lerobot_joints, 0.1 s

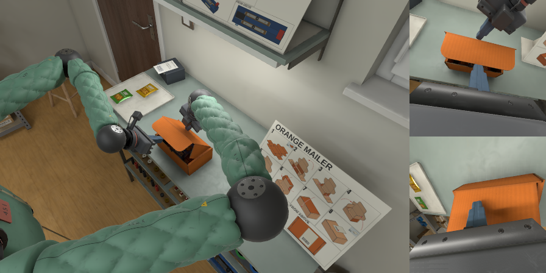R joints 104 32 -115 101 111 -51 59, 784 -6 127, 0 38 -93, 0 -93 -38, 0. L joints 80 30 -90 134 30 -102 97, 636 -11 173, 76 0 -65, 0 -100 0, 0. Torso joints 692. Base. Camera 334 -595 948, 43 47 -77, 74 -68 0
{"right_j1.pos": 104.4, "right_j2.pos": 31.5, "right_j3.pos": -115.1, "right_j4.pos": 100.7, "right_j5.pos": 110.7, "right_j6.pos": -51.1, "right_j7.pos": 59.0, "right_grip.pos": 0, "left_j1.pos": 79.8, "left_j2.pos": 30.2, "left_j3.pos": -89.7, "left_j4.pos": 134.2, "left_j5.pos": 30.3, "left_j6.pos": -102.3, "left_j7.pos": 96.7, "left_grip.pos": 0, "t1.pos": 692.2, "forward.pos": 0.0, "left.pos": 0.0, "turn_left.pos": 0.0}

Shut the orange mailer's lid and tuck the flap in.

{"right_j1.pos": 104.4, "right_j2.pos": 31.5, "right_j3.pos": -115.1, "right_j4.pos": 100.7, "right_j5.pos": 110.7, "right_j6.pos": -51.1, "right_j7.pos": 59.0, "right_grip.pos": 0, "left_j1.pos": 79.2, "left_j2.pos": 30.1, "left_j3.pos": -90.0, "left_j4.pos": 132.8, "left_j5.pos": 29.1, "left_j6.pos": -101.4, "left_j7.pos": 96.5, "left_grip.pos": 0, "t1.pos": 692.1, "forward.pos": 0.0, "left.pos": 0.1, "turn_left.pos": 0.0}
